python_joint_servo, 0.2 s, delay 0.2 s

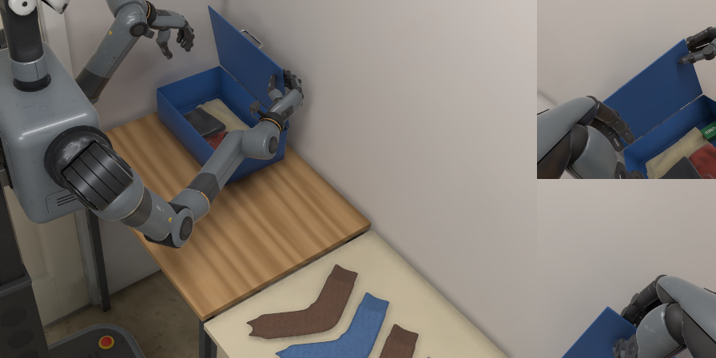R joints 28 -2 -26 66 -6 10 101, 703 98 1098, 30 95 6, 94 -30 18, 11, tips 17 33 123, 25 61 125, 6 60 124, -14 61 121. L joints 10 13 1 138 5 -102 14, 499 281 1138, 17 1 -99, -98 -10 -17, 34, tips 17 -21 123, 26 -72 125, 6 -72 124, -15 -72 121. Torso joints 762. Base. Camera -219 -1134 2242, 43 57 -70, 84 -54 7
right.servo_j([0.491, -0.037, -0.462, 1.148, -0.104, 0.167, 1.770])
right.gripper.move(0.011)
right.move_thumb(0.017, 0.033, 0.123)
right.move_index(0.025, 0.061, 0.125)
right.move_middle(0.006, 0.060, 0.124)
right.move_ring(-0.014, 0.061, 0.121)
left.servo_j([0.176, 0.226, 0.014, 2.414, 0.086, -1.775, 0.250])
left.gripper.move(0.034)
left.move_thumb(0.017, -0.021, 0.123)
left.move_index(0.026, -0.072, 0.125)
left.move_middle(0.006, -0.072, 0.124)
left.move_ring(-0.015, -0.072, 0.121)
torso.move(0.762)
base.move(0.000, 0.000, 0.000)

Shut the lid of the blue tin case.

right.servo_j([0.448, -0.015, -0.495, 1.110, -0.117, 0.408, 1.684])
right.move_index(0.025, 0.060, 0.124)
right.move_ring(-0.014, 0.062, 0.121)
left.gripper.move(0.035)
left.move_ring(-0.014, -0.073, 0.121)
